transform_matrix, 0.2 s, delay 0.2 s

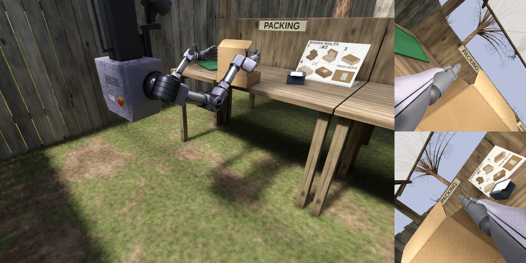R 800 -115 1069, 40 92 0, 92 -40 0, 29, tips 56 104 74, 30 143 97, 5 153 101, -20 142 101, -44 122 85. L 800 111 1069, 39 -92 -1, -92 -39 0, 29, tips 55 -104 74, 30 -143 97, 5 -153 102, -20 -145 98, -44 -122 86. Base. Camera -504 -933 1332, 62 62 -48, 69 -72 -3
right matrix: 0.004 0.917 0.398 0.800 0.003 -0.398 0.917 -0.115 1.000 -0.002 -0.004 1.069; gripper: 0.029; thumb: 0.056 0.104 0.074; index: 0.030 0.143 0.097; middle: 0.005 0.153 0.101; ring: -0.020 0.142 0.101; little: -0.044 0.122 0.085
left matrix: -0.001 -0.919 0.393 0.800 -0.008 -0.393 -0.919 0.111 1.000 -0.004 -0.007 1.069; gripper: 0.029; thumb: 0.055 -0.104 0.074; index: 0.030 -0.143 0.097; middle: 0.005 -0.153 0.102; ring: -0.020 -0.145 0.098; little: -0.044 -0.122 0.086
base: 0.000 0.000 0.000

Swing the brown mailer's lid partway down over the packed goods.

right matrix: 0.001 0.884 0.468 0.758 0.004 -0.468 0.884 -0.135 1.000 0.001 -0.004 1.087; thumb: 0.055 0.104 0.074; middle: 0.005 0.154 0.101; ring: -0.020 0.145 0.097; little: -0.044 0.122 0.086
left matrix: 0.000 -0.884 0.468 0.758 -0.005 -0.468 -0.884 0.132 1.000 -0.002 -0.004 1.087; thumb: 0.056 -0.104 0.074; ring: -0.020 -0.144 0.097; little: -0.044 -0.123 0.084
